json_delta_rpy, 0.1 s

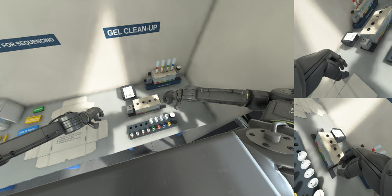R 416 -225 981, 0 0 -100, 88 47 0, 12, tips 12 27 105, 20 51 106, 5 51 105, -8 34 55, -19 34 49. L 410 199 980, 0 0 -100, -96 29 0, 12, tips 12 -27 105, 20 -52 105, 6 -51 105, -8 -34 55, -18 -33 50. Base. Head -14 56. Camera 119 -15 1532, 54 -14 -83, -24 -97 0

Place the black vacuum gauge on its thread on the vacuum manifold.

{"right": {"position": {"x": 0.5, "y": 0.4, "z": -0.1}}, "left": {"position": {"x": 0.5, "y": 0.4, "z": -0.3}, "grip": 0.16}, "base": {"forward": -2.7, "left": 10.4, "turn_left": -1.8}}
